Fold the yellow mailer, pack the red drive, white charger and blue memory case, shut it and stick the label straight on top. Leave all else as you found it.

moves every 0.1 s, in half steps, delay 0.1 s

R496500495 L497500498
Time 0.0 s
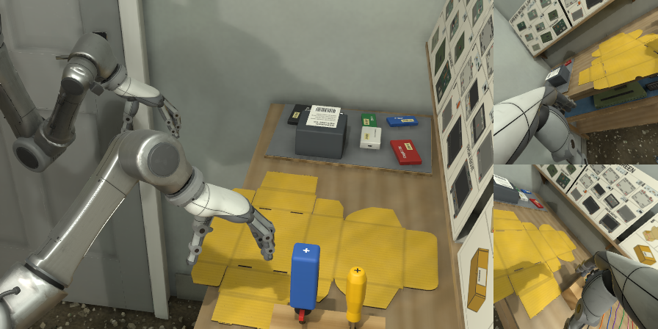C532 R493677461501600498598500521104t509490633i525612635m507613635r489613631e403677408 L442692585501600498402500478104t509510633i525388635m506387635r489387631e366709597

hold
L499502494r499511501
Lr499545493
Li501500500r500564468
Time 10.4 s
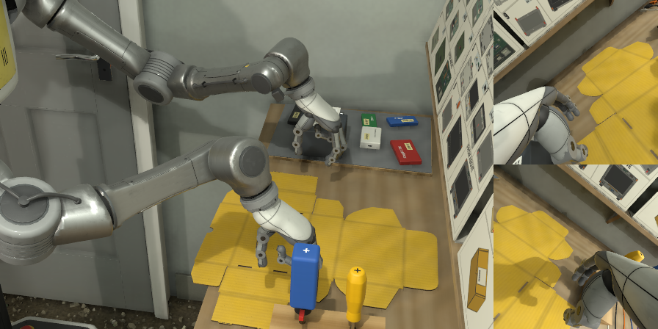C532 R517696474483599504596517478053t513516634i526586635m506586635r489543571e422648434 L538696569483598504404483522054t513484634i525413635m507414635r489457572e448667605

R507510500
R506508499
hold
hold
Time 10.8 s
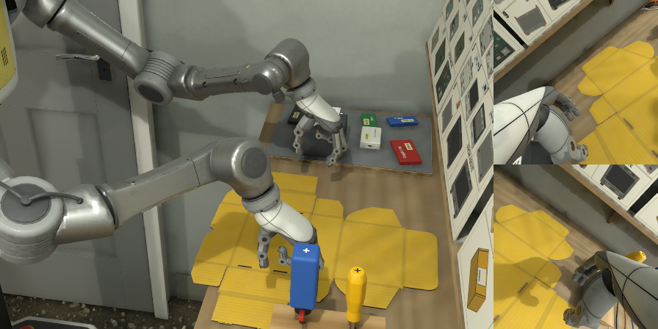C532 R518697474483599504596517478053t513516634i526586635m506586635r489543571e422648434 L539697570483598504404483522054t513484634i525413635m507414635r489457572e448667605

Re507506514
R504504498e504532534
Re499558555
Re496570570
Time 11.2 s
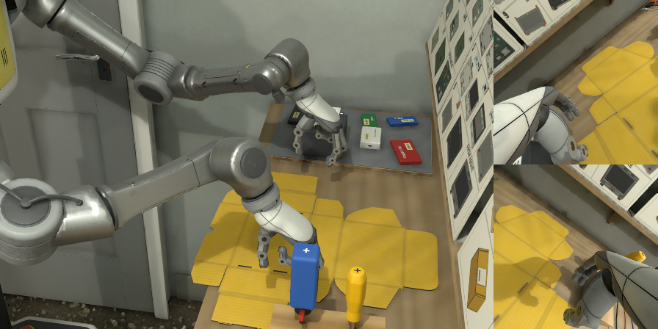C532 R518697474483599504596517478053t513516634i526586635m506586635r489543571e422651436 L539697570483598504404483522054t513484634i525413635m507414635r489457572e448667605

Re499566577
Re501560585 L502504497
Re502552590
Re504544594
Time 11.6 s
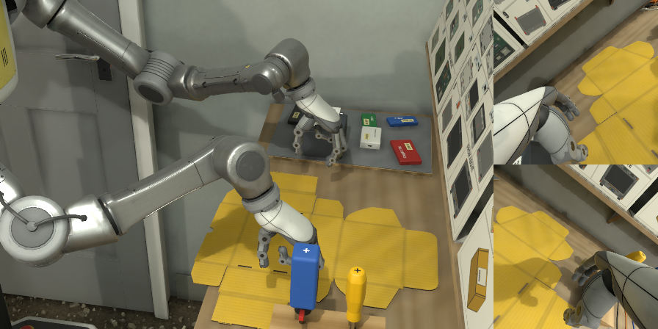C532 R518697474484599505596517478053t513516634i526586635m506586635r489543571e420664449 L539697570483598504404483522054t513484634i525413635m507414635r489457572e448667605

Re505536595
Re506524574
hold
R502504497
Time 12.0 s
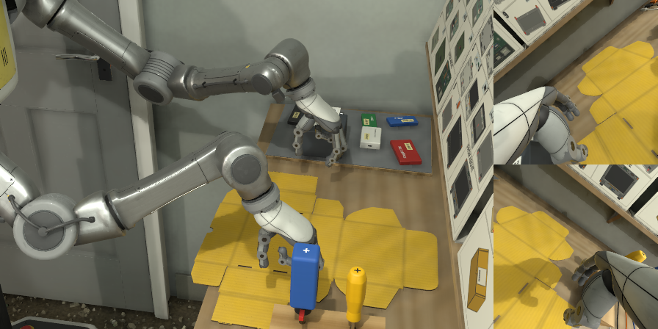C532 R518697474483599505596517478053t513516634i526586635m506586635r489543571e420671464 L539697570483598504404483522054t513484634i525413635m507414635r489457572e448667605

hold
hold
R501518498 L500516500
R500534500e495506504 L497532501
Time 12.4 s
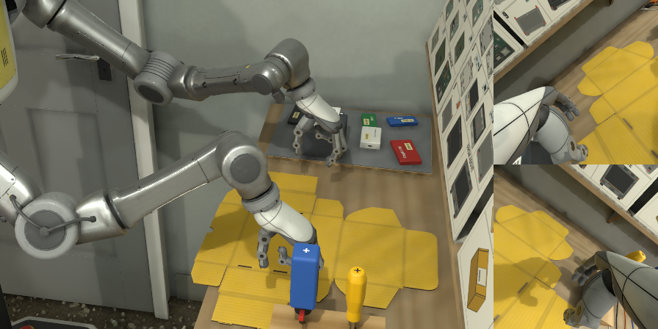C532 R517697474483599504596517478053t513516634i526586635m506586635r489543571e420672464 L539697570483598504404483522054t513484634i525413635m507414635r489457572e448667605

R497562501e488510497 L497560498
R497580501500498500500e483516503 L498580496
R497584501 L499584497
R499570502502498501500 L501572498
